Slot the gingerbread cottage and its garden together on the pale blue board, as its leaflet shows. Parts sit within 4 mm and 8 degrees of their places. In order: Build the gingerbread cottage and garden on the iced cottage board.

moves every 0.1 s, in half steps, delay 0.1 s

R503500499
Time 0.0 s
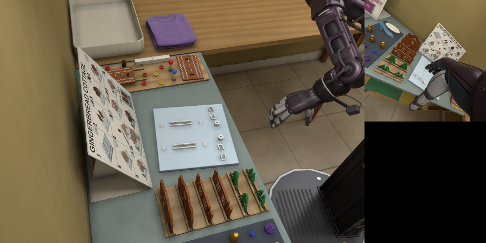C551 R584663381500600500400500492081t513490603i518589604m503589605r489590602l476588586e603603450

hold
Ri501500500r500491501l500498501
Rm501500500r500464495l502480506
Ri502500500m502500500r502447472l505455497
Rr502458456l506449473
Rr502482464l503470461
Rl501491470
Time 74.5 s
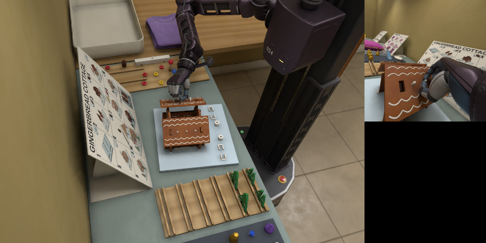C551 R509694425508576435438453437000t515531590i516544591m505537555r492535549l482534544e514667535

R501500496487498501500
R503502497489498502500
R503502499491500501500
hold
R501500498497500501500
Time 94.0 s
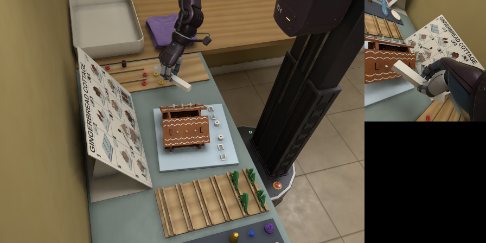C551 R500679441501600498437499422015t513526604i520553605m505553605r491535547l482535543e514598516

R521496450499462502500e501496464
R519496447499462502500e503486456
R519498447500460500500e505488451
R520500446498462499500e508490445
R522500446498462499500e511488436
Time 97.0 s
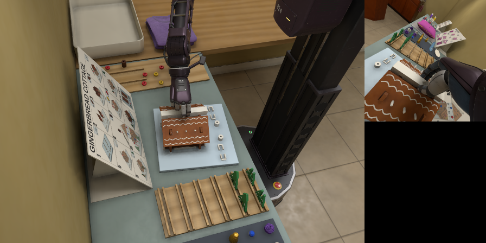C551 R511686409503600495511495401016t512525605i520553605m506554605r491536547l482535543e516617494

Rt500496500i500504500m500504500
Rt500492500i500508500m500508500r500499501l500500501
Rt500490500i500509500m500508500
Rt500489500i500506500m500504500r500499505l501498504
Rt501497500i500502500r500499504l500499503
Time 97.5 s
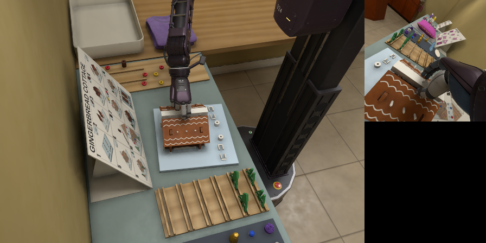C551 R511686409503600495511495401033t512517605i520562606m506563606r491535548l481535544e516617494

Rl501499505
Rr500500502
R503492499t500501500l501499502
R503470499t500501500r500500502l500500501
R497456509500504500500l500500501
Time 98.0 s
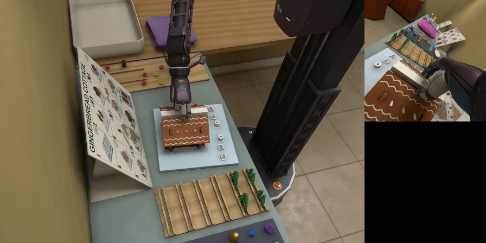C551 R511685409503600495511495401035t513515605i520563606m506563606r491534553l482533549e516617494

R480462535500514500500r500500502
R463476559503524499500
R448496577503532499500
R443510584503536499500e495454547
R443516584503540499500e498460546
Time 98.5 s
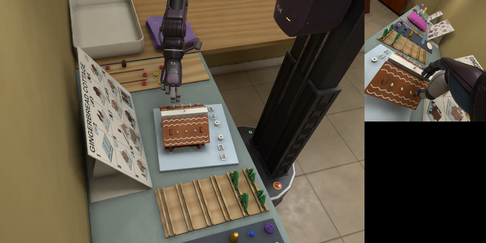C551 R502679422502600496492496400034t513516605i520563606m506563606r492534555l482533550e513608504

R448516577503540499500e499486555
R455516571503538499500e499514561
R455516571503540499500e500524562
R453516570502542501500
R454518566502540501500
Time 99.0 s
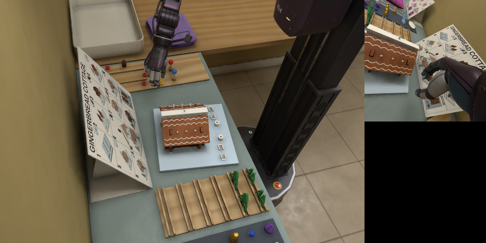C551 R488684442502600496458498409034t513516605i520563606m506563606r492534555l482533550e513605518

R455516564502540501500
R457516563504540500500
R457516565504542500500
R457518565502540501500
R457520565502540501500e509518529
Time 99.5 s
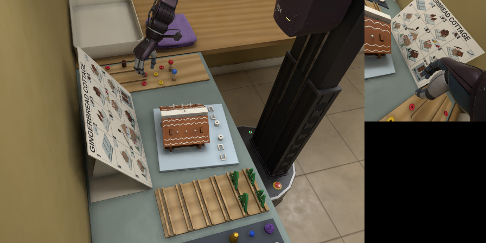C551 R476688460502600498428500431034t513516605i520563606m506563606r492534555l482533550e515611530

R457520565502540501500e507516522
R454522566502540501500e508518520
R454522566502540501500e508520518
R453526570502540501500e508520514
R452530572504540501500e506520507
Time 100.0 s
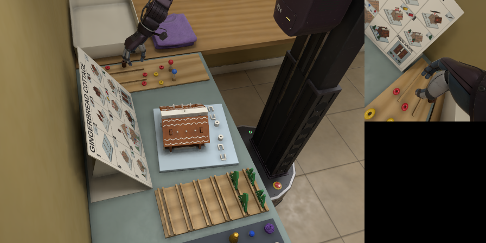C551 R463694478501600499408501461034t513516605i520563606m506563606r492534555l482533550e517616537

R451534574504540501500
R450538571501538503500
R457542565501532503500
R467544550502526501500
R481540527502518501500
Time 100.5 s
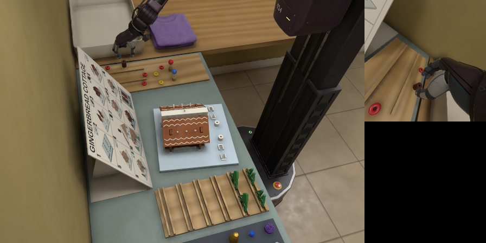C551 R451705496501600500400501493034t513516605i520563606m506563606r492534555l482533550e518624536

R494530511501510503500
R499514502
hold
hold
R503500497
hold
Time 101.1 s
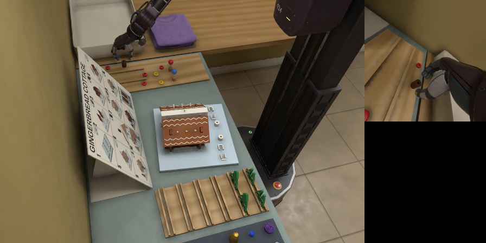C551 R449710499500600500400500499034t513516605i520563606m506563606r492534555l482533550e518629533

hold
R505500498
hold
hold
hold
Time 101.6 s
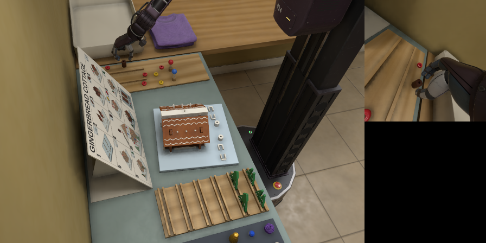C551 R449710499500600500400500499034t513516605i520563606m506563606r492534555l482533550e518629533

R501512498t500501500i500499500m500499500
R499526497
R499526497
R499516497
R501506498
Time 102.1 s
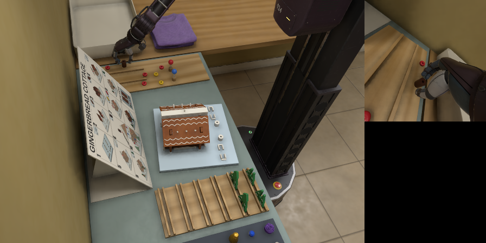C551 R448715499500600500400500499033t513517605i520562606m505562605r492534555l482533550e519632530

hold
hold
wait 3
R502498501
hold
hold
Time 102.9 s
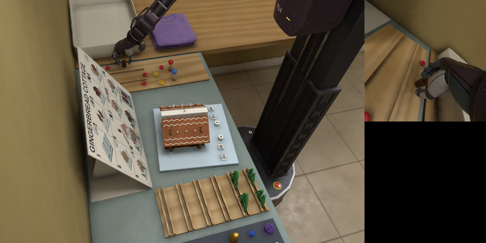C551 R448715499500600500400500499033t513517605i520562606m505562605r492534555l482533550e519633529

hold
Rt500505500i500494500m500494500
hold
Rt500505500i500494500m500494500
Rt500505500i500494500m500494500
Rt500504500i500494500m500494500
Rt500504500i500494500m500494500
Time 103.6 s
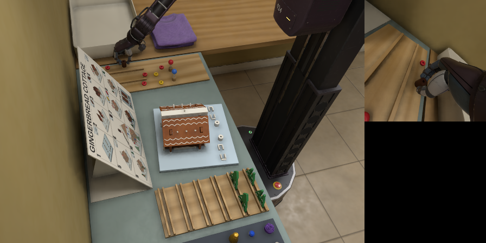C551 R448715499500600500400500499019t513523605i520554606m506554606r492534555l482533550e519633529

Ri500497500m500494500
Rt500500499i500499499
R503498499t500506498i500496498m500498498
Rt501511497i499494498m499497497r500500498l500500498
Rt500509498i499496499m499499498
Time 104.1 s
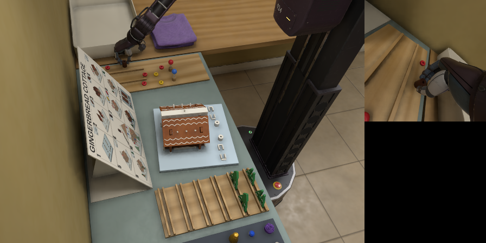C551 R448715499500600500400500499014t513523604i520550605m506548606r492534555l482533550e519633529

Rm500498499r500500498
Ri499495499r500500498l501500498
R503494499t501507498m500497499r500500498
R503482499500498500500r500500498l501500498e495482507
R503466497t501508498r500500498l500500498
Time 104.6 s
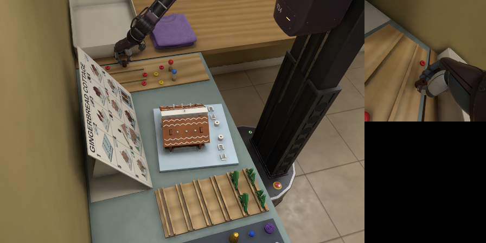C551 R448715499500600500400500499013t512525604i520550606m505549605r492534552l482533547e519633530

R508446490500494500500r500500498
R514430484500492500500t502508498r500501498l500501499
R524416469500488500500t502509498i499494498l500501499
R535412451501486498500t502510498m500496499r500501499l500501499e497440525
R546416434501484498500r500501498l500501499e497442514
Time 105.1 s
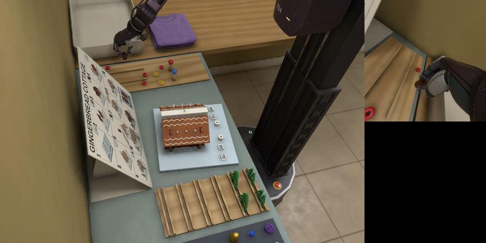C551 R451701496500600500400500494012t513525604i520550606m505549605r492535549l482534545e518623537

R554426424501484498500l500501499e494454500
R558440419500482500500e496462494
R562448414500480500500
R562456412501480498500
R564462408501480498500
